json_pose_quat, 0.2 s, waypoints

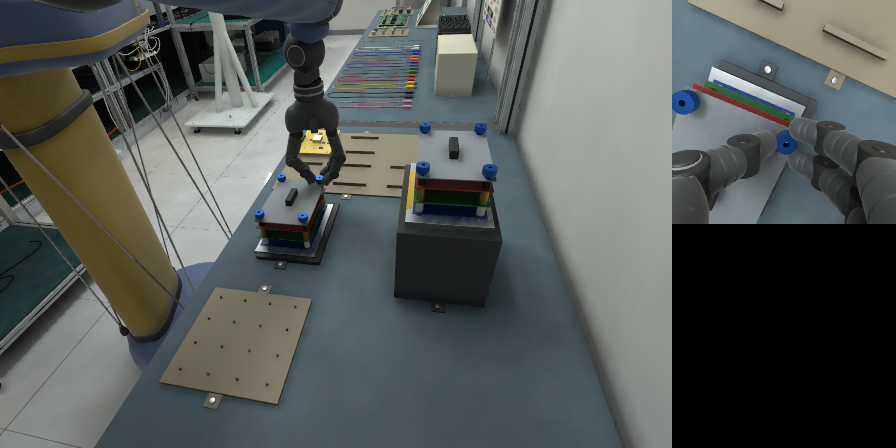R 571 -298 105, 0 -1 -100, 100 4 0, 10, tips 0 -18 176, 15 14 177, -15 15 178. Base. Camera 570 -1029 538, 3 78 -62, 99 -10 -7
{"arm": {"position": [0.571, -0.298, 0.105], "rotation": [0.002, 0.693, 0.721, -0.004], "gripper": 0.010, "thumb": [0.000, -0.018, 0.176], "index": [0.015, 0.014, 0.177], "middle": [-0.015, 0.015, 0.178]}, "base": [0.000, 0.000, 0.000]}

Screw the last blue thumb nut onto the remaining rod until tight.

{"arm": {"position": [0.570, -0.299, 0.106], "rotation": [0.002, 0.570, 0.821, -0.003], "gripper": 0.017, "thumb": [0.000, -0.022, 0.176], "index": [0.015, 0.019, 0.177], "middle": [-0.015, 0.020, 0.178]}}
